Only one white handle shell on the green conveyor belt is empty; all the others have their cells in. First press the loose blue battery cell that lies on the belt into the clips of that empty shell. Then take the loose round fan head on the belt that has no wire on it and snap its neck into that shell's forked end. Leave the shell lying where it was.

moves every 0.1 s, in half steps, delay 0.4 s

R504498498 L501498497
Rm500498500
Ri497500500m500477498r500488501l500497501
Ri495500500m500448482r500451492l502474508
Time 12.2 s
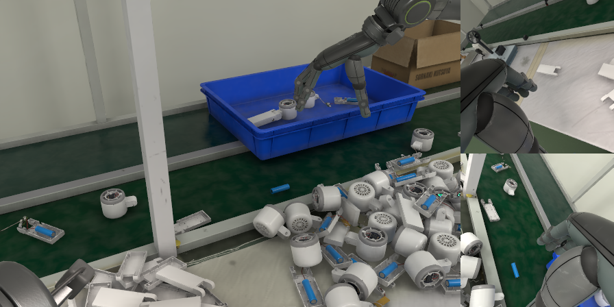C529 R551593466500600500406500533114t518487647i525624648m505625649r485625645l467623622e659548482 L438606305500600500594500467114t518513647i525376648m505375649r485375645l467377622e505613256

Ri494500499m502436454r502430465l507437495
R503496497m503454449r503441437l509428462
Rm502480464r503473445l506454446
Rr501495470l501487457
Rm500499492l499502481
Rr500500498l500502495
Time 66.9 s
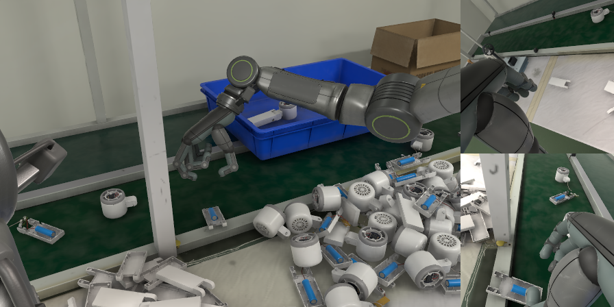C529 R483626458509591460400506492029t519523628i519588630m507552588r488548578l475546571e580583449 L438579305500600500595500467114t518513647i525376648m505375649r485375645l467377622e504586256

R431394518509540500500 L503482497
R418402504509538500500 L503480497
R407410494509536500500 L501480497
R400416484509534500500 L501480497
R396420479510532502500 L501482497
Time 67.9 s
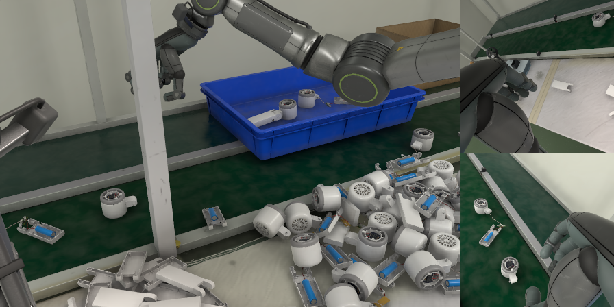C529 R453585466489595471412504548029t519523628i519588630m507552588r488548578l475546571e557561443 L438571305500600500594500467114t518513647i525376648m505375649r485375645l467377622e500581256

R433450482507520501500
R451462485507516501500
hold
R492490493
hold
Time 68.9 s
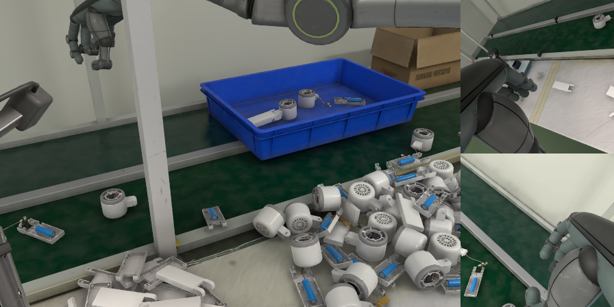C529 R426568462482597481428500569029t519523628i519588630m507552588r488548578l475546571e536530426 L438569305500600500595500467114t518513647i525376648m505375649r485375645l467377622e499580256

R509498496 L505496498
hold
L504496498
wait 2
Rt500499501i500502502m500500501
Rt501495509i500509511m499501513r500500504l500499502
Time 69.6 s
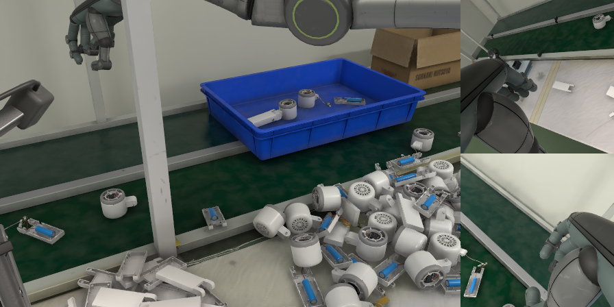C529 R427568462482597481428500569029t519523628i519588630m507552588r488548578l475546571e536531426 L438569305500600500595500467114t518513647i525376648m505375649r485375645l467377622e499580256

Rt502482518i501522519m498512538r499503531l501497517
Rt502471518i504528516m497546555r496532560l499511545
Rt499472509i505521507m498569544r495564559l493547555
Rt497482501i505508501m499559521r497567533l490573534
Ri503505499r501545507l493563506
Rm500510499r502521498l498534492
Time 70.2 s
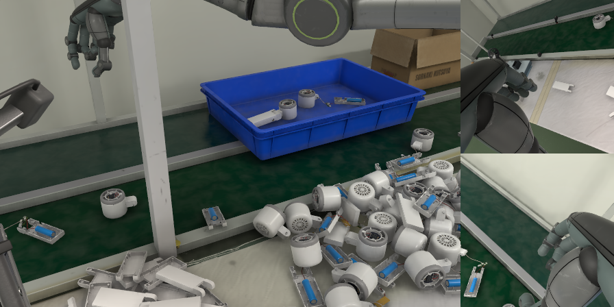C529 R427568462482597481428500569065t521505647i520612649m505565628r487551613l476543592e536531426 L438569305500600500595500467114t518513647i525376648m505375649r485375645l467377622e499580256

Rl500512494
R507500497r500504499l500504498 L504500498
R507506497e494486492 L504506498e502508504
R507516497e494498492 L502516499e502518504
R509526496t500499500e495512494 L502528499e500530504
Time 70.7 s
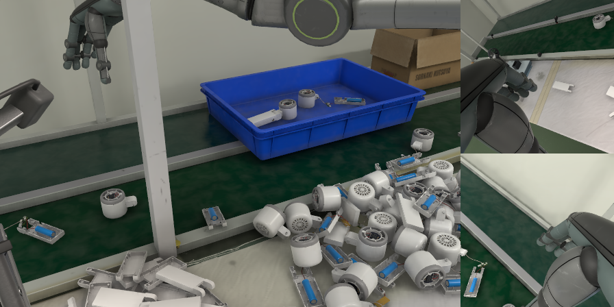C529 R427568462482597481428500569114t518488647i525623649m504625649r485624645l467622623e536531426 L438569305500600500594500467114t518513647i525376648m505375649r485375645l467377622e499580256

R509538496e495526494 L502538499e499540503
R507548497e495534494 L502548499e502550504
R507558497e495542494 L502558499e503558503
R507562497e495544494 L502562499e505562502
R509558496e495544494 L502558499e503558503
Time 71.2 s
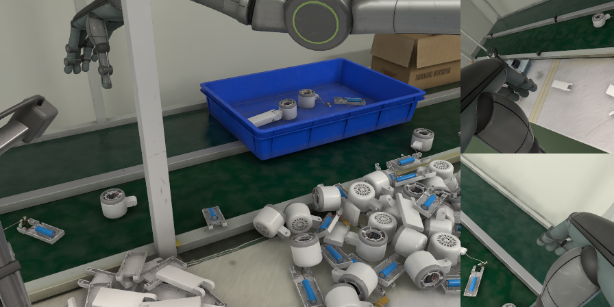C529 R427572462482597481428500569114t518487647i525623649m504625649r485625645l466623622e536534425 L438573305500600500594500467114t518513647i525376648m505375649r485375645l467377622e499584256

R507554497e495540494 L502554499e502554504
R507550497e495538494 L504550498e502554504
R510548498e495536494 L504548498e499552503
R509548496e496538495 L502550499e499552503
R508548498e496538495 L502550499e499552503
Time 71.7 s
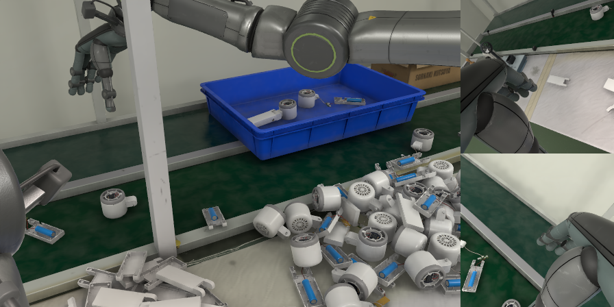C529 R426585462482597481428500569114t518487647i525623649m504625649r485625645l466623622e536546425 L438586305500600500594500467114t518513647i525376648m505375649r485375645l467377622e500596256

R507552497e495540494 L502552499e500554504
R507552497e495538494 L502550499e499554503
R507550497e495538494 L502548499e499552503
R507550497e495540494 L502550499e500554504
R507550497e496540495 L504550498e499554503
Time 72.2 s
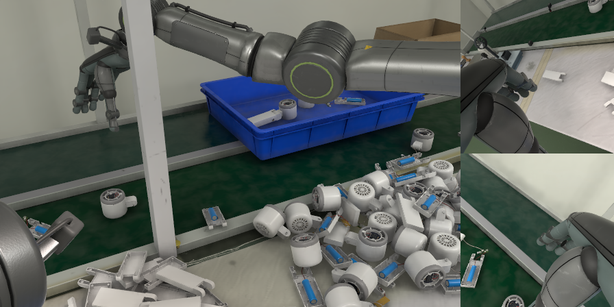C529 R427596462482597481428500569114t518487647i525623649m504625649r485625645l466623622e536557425 L438597305500600500594500467114t518513647i525376648m505375649r485375645l467377622e500607256

R507552497e496542495 L503554501e502556504
R507550497e496540495 L503552501e502554504
R507548497e496538495 L502550499e500552504
R507548497e496540495 L502548499e499552503
R507550497e496540495 L502550499e499552503
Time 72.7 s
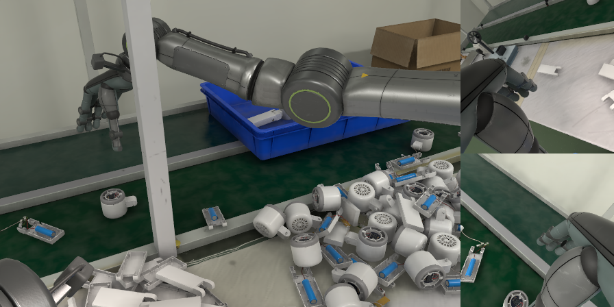C529 R426607462482597481428500569114t518487647i525623649m504625649r485625645l466623622e536568425 L438608305500600500595500467114t518513647i525376648m505375649r485375645l467377622e500618256

R507550497e496540495 L502550499e499552503
R508552498e496540495 L502552499e501554502
R508550498e496540495 L502550499e501552502
R507548497e496538495 L502548499e501552502
R507548497e496538495 L502548499e501550502
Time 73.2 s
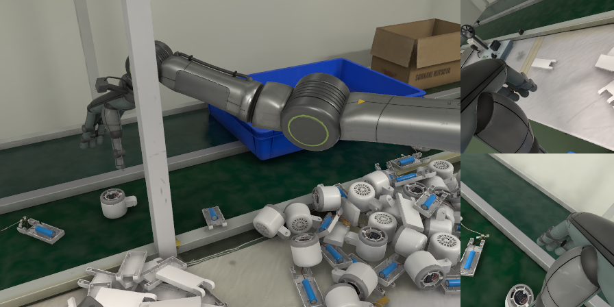C529 R426618462482597481428500569114t518487647i525623649m504625649r485625645l466623622e536579425 L438619305500600500595500467114t518513647i525376648m505375649r485375645l467377622e500629256

R507544497e496536495 L504544498e499548503
R507544497e496536495 L504544498e499548503
R507540497e496534495 L502540499e497546503
R507534497e495528494 L502534499e495540502
R507524497e495518494 L502524499e495530502
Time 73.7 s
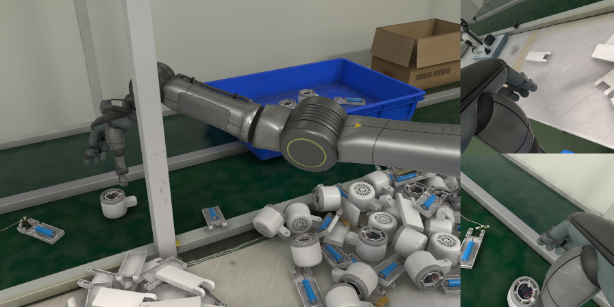C529 R427628462482597481428500569114t518487647i525623649m504625649r485625645l466623622e536589425 L438629305500600500594500467114t518513647i525376648m505375649r485375645l467377622e500639256

hold
L503504501
hold
hold
hold
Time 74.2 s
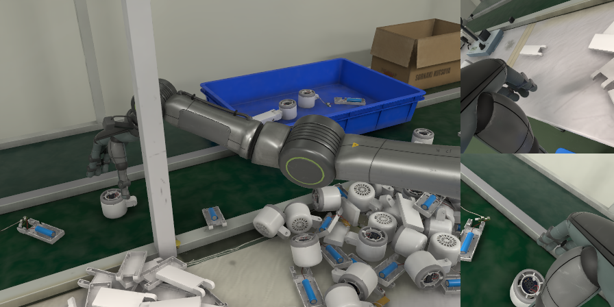C529 R427635462482597481428500569114t518487647i525623649m504625649r485625645l466623622e536597425 L438636304500600500595500467114t518513647i525376648m505375649r485375645l467377622e499647256

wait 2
R505502498t500503501i500499500m500497500r500498500l500498501
R506508499t500505501i500498500l500499501
R506510499i500498500m500499500r500496500l500497502
R508512498t500509502i499500500m500499501r500494500l500496502
R508512498t500502500i500504498m500498500r500499500l500499500
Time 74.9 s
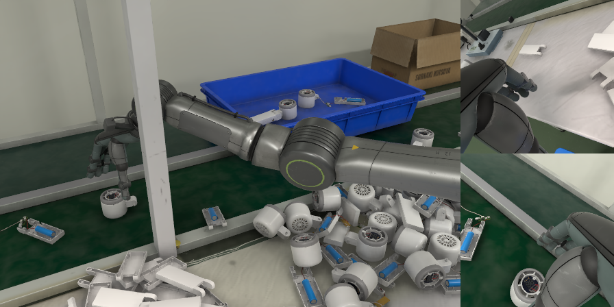C529 R427635462482597481428500569114t518487647i525623649m504625649r485625645l466623622e536597426 L438636305500600500595500467114t518513647i525376648m505375649r485375645l467377622e499647256

R508512498t500504500i500502498m500494500r500498500l500499501
R508512498i501501499r500496500l500501500
R507512497t499504499i501500498m500494500l501497502
R505512498t499504500i500499498m500494500r500495500l501495503
R506512499t500504500i500496498m500495500r500495500l501496502
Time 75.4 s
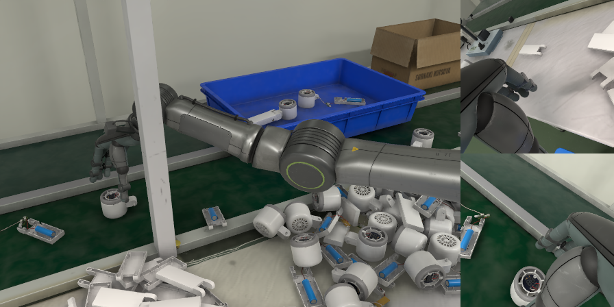C529 R427638462482597481428500569106t518495649i524617651m504621649r485620645l466619624e537599426 L438636305500600500595500467114t518513647i525376648m505375649r485375645l467377622e499647256

R506512499500502500500t500504500i500499499m500495500r500495500l500496502
R508512498t500504500i500497500m500495500r500495500l500496502
R508512498t500504500i500495500m500495500r500495500l500496502
R508512498t500504500m500495500r500495500l500496502
R506512499t500504500i500496500m500496500r500496500l500496501
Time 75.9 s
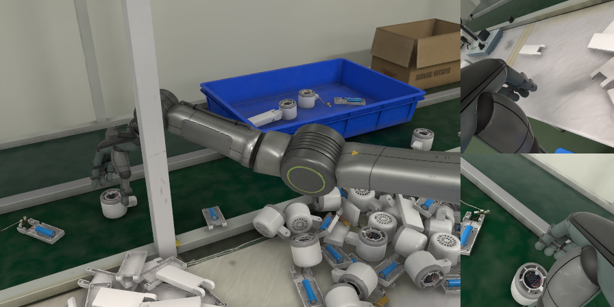C529 R427641462482597481428500569093t518501648i525611649m504612649r485612645l467614627e537601426 L438636305500600500595500467114t518513647i525376648m505375649r485375645l467377622e499647256

R505512498t500504500m500499500r500497500l500496501
R507518497t500513500i500493500m500497500
R507522497t500502500i500498500
R505518498t500504500i500498500
R505510498t500495500i500501500
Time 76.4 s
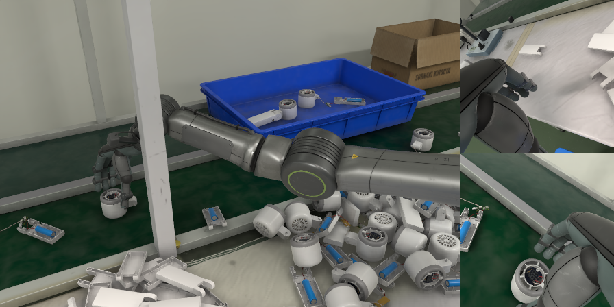C529 R427644463482597481428500570081t518507648i525606649m505605649r486605645l467607629e537603426 L438636305500600500595500467114t518513647i525376648m505375649r485375645l467377622e499647256

hold
Rt500501500i500499500m500498500r500498500l500498500
Rt500506500i500495500m500495500r500495500l500494500
Rt500510500i500492500m500492500r500492500l500491500
Rt500511500i500490500m500490500r500490500l500490500
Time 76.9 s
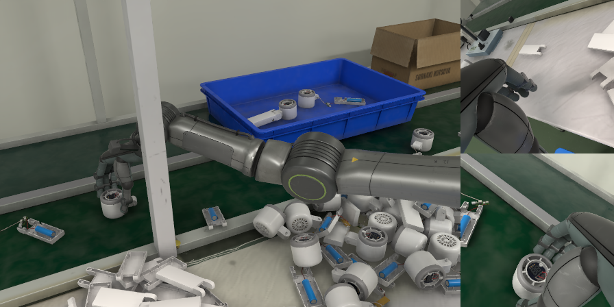C529 R427648462482597481428500570073t518511648i525603649m505603649r486604645l467605630e538605426 L438636305500600500595500467114t518513647i525376648m505375649r485375645l467377622e499647256

Rt500510500i500489500m500489500r500489500l500490500
Rt500509500i500489500m500489500r500489500l500490500
Rt500503500i500498500m501500500r500495500l500497500
Rt501516497i500494499m500499499
Rt502529493i500488497m500496498
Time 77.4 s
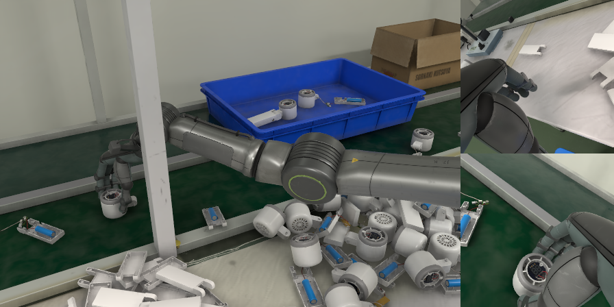C529 R428648462482597481428500570054t518521648i525593649m505593649r486594645l467594630e538605426 L438636305500600500595500467114t518513647i525376648m505375649r485375645l467377622e499647256

Rt503531492i499484497m500493498
Rt503531492i499479496m500488498
Rm501487497r500497500l500497500
hold
hold
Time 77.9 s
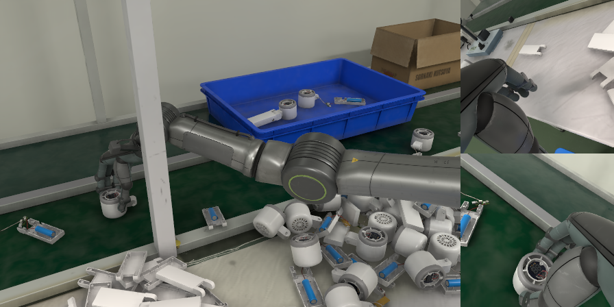C529 R428648462482597481428500570050t518524648i525592649m505592649r486587645l467589630e538605426 L438636305500600500595500467114t518513647i525376648m505375649r485375645l467377622e499647256

hold
hold
hold
R507498497
hold
hold
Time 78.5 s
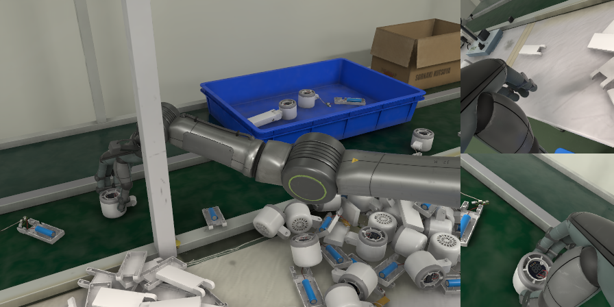C529 R428648462482597481428500570049t518524648i525592649m505591649r486584645l467586630e538605426 L438636305500600500594500467114t518513647i525376648m505375649r485375645l467377622e499647256

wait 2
R506494499 L502492499
R506484499e496474495 L502484499e498488501
R505472498e496462495 L502472499e501476502
R505458498e496450495 L502460499e501462502
R507448497e496440495 L502450499e501452502
R507438497e496432495 L502440499e499444503
